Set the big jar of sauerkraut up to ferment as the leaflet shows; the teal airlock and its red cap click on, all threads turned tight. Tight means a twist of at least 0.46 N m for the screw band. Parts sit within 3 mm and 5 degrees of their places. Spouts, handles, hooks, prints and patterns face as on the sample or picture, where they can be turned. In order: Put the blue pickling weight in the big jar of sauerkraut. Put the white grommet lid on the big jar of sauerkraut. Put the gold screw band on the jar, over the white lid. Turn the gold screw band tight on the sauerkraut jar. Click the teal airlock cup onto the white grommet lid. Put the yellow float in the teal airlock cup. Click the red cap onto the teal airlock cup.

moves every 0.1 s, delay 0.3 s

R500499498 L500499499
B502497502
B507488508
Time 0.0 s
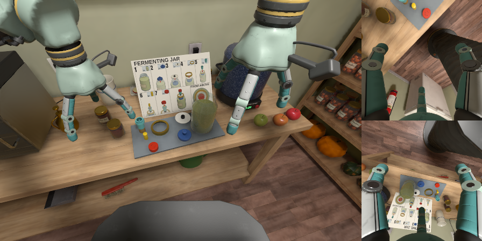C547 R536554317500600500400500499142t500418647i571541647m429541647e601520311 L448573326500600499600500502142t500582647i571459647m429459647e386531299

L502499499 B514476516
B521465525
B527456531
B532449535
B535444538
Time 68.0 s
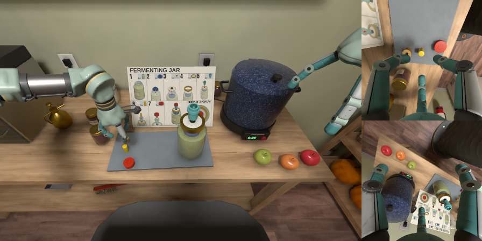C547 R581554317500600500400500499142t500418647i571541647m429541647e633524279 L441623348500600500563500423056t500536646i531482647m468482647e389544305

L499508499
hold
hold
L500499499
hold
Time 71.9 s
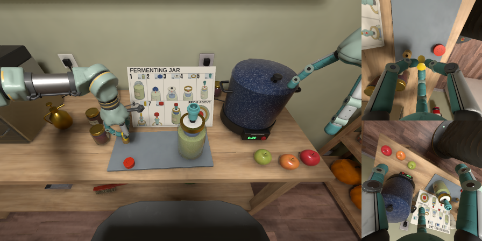C547 R581554317500600500400500499142t500418647i571541647m429541647e633524279 L446618348500600500568500427015t500515646i514492646m487493646e390544306

L557445499500492500500
L560449500500492500500
L562451500500492500500m507503496
L565454500500493500500
L566457500500493500500
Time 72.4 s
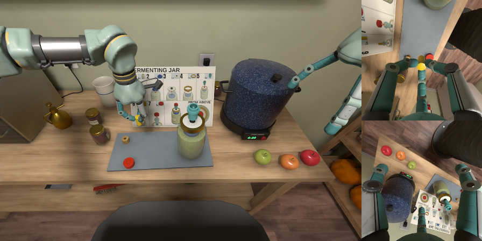C547 R581554317500600500400500499142t500418647i571541647m429541647e632524279 L465596348500600500575500434015t500515646i514492646m487493646e403531312

L568460500500492500500
L568463500500492500500
L565468500500492499500
L560475499500492499500
L548486499500493499500
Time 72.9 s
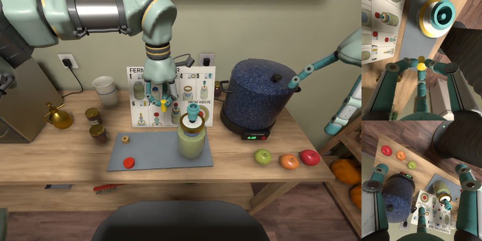C547 R581554317500600500400500499142t500418647i571541647m429541647e632524279 L490579349499600500582500442015t500515646i515492646m488492646e425520318

L536495499501494500500
L521502499
L510505499
L503504499500499499500
hold
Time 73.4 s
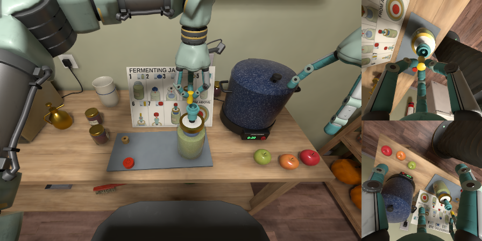C547 R580554317500600500400500499142t500418647i571541647m429541647e632524279 L510572350500600500587500450015t500515646i515492646m488492646e445516319

hold
hold
hold
hold
L498499498
L497500498
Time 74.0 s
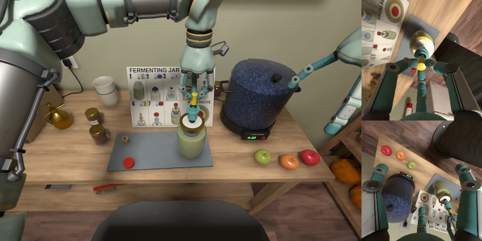C547 R581554317500600500400500499142t500418647i571541647m429541647e632524279 L512574350500600500587500451015t500515646i515492646m488492646e448517319

hold
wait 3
L498501498502500499500
L498505497502500498500
L498511497502500497500
L498517497
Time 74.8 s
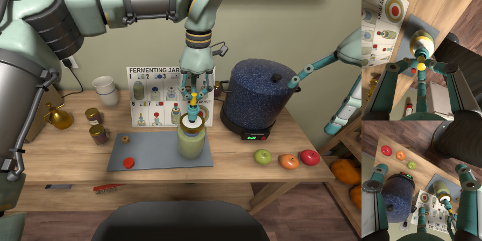C547 R581554317500600500400500499142t500418647i571541647m429541647e632524279 L512574350500600500587500451015t500515646i515492646m488492646e448517320

L498519498501500499500
L499518498
L499513498
L499509498
hold
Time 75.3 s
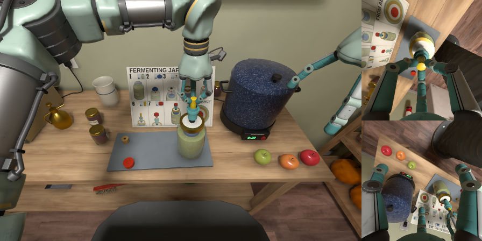C547 R581554317500600500400500499142t500418647i571541647m429541647e632524279 L512579350503600502587499452015t500515646i515492646m488492646e445520321

hold
Li493503497m506503498
hold
hold
L499497499t500498499i496502498m503502498
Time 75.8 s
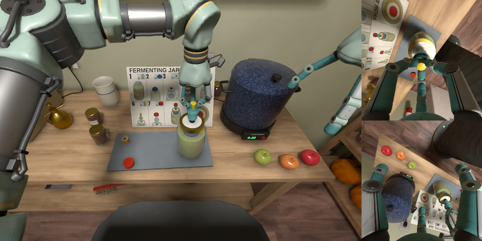C547 R581554317500600500400500499142t500418647i571541647m429541647e632524279 L512583350502600502587499451015t500515646i515492646m488492646e445522322

L499494499t500501500i500501500m500500499
L499488498t500502500i502500500m499499499
L495484497t500503500i503499500m498499500
L481485493t500504500i504498500m497498500
L463490489t500508500i507496500m493496500
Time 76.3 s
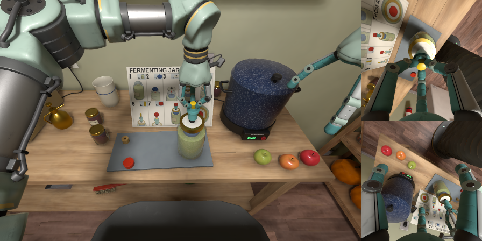C547 R581554317500600500400500499142t500418647i571541647m429541647e632524279 L512582350502600502587499451017t500516647i515491646m487492646e445522322

L445501484t500515500i513492500m486492500
L434513482499499500500t500522500i519489500m480489500
L429524480t500520500i517490500m481490501
L429532480499499501500
L432537480e436527487
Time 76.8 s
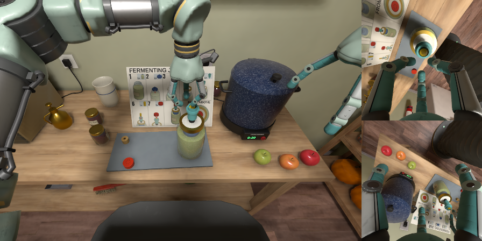C547 R580554317500600500400500499142t500418647i571541647m429541647e631524279 L504578347502600502587499451033t500525647i522487646m480488646e436519320

L434541480
L437545481499500501500
L438549481
L441552482
L444556483
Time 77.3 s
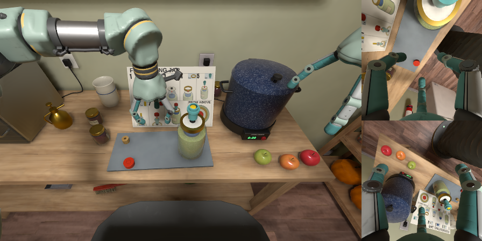C547 R581554317500600500400500498142t500418647i571541647m429541647e632524279 L479590340502600502588499452073t500545647i539478646m462478647e412526315

L450560485
L456564486499500501500
L465563489
L474560491
L484550494
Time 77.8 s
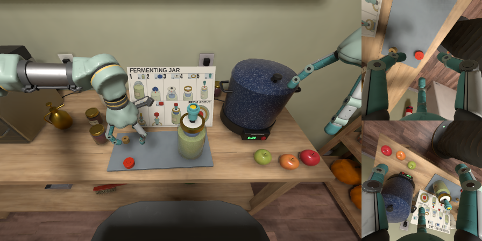C547 R581554317500600500400500499142t500418647i571541647m429541647e633524279 L457610334501600501588499452074t500545647i539478646m461478647e392539307

L491541496
L496528497
L498518498
hold
hold
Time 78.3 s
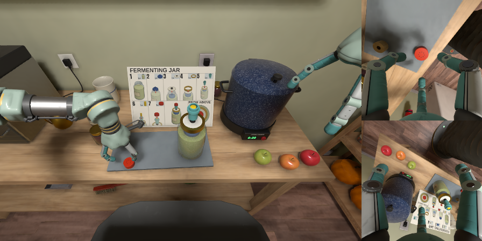C547 R581554317500600500400500499142t500418647i571541647m429541647e633524279 L447632331500600500588500452074t500545647i539478646m461478647e386552303

hold
L500499499500499500500
hold
hold
L500506499t500496500i496502500m504502500
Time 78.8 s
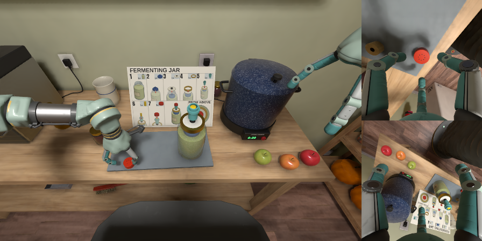C547 R581554317500600500400500499142t500418647i571541647m429541647e633524279 L447637331500600500588500452074t500545647i539478646m461478647e386555303

L500514499t500495500m505502500
L500524499t500495500i496502500m505502500
L500528499t500495500i496502500m505503500
L500526499t500495500i496502500m505503500
L500521499t500495500i496502500m505503500
